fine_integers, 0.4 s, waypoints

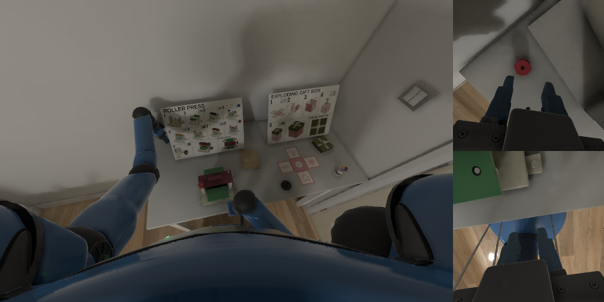R 231 -59 58, 6 6 -100, 14 -99 -5, 28. L 662 336 59, 11 -9 -99, -63 -78 0, 42. Base. Camera 100 -4 787, 53 -3 -85, -6 -100 0
23061,-5940,5841,-30809,-2195,-943,2770,66168,33566,5898,29106,-10249,2029,4242,0,0,0

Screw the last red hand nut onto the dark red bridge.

23012,-5949,5908,-30806,-2195,-937,2770,67977,33653,5898,29169,-10260,2111,4242,-4,5,-1
